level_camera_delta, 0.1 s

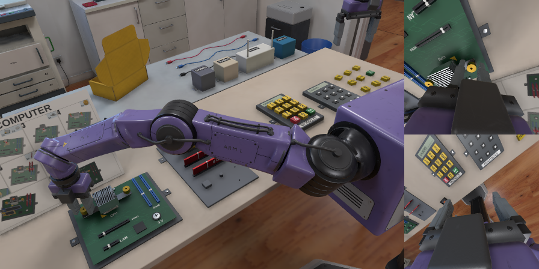R 454 398 945, 0 100 0, 100 0 9, 94. L -393 673 540, 0 100 0, -100 0 5, 32. Base. Camera 718, -5 62 78, 100 8 0

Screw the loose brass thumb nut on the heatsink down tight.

R500500500 L500500500500500500484
